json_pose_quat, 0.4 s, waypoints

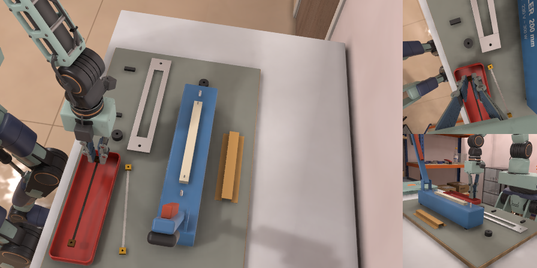R 387 -51 71, -1 1 -100, 100 0 -1, 13. Base. Camera 635 -595 988, -2 58 -82, 99 14 7
{"arm": {"position": [0.387, -0.051, 0.071], "rotation": [0.004, -0.707, -0.707, 0.000], "gripper": 0.013}, "base": [0.000, 0.000, 0.000]}

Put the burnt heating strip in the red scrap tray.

{"arm": {"position": [0.388, -0.050, 0.045], "gripper": 0.008}}
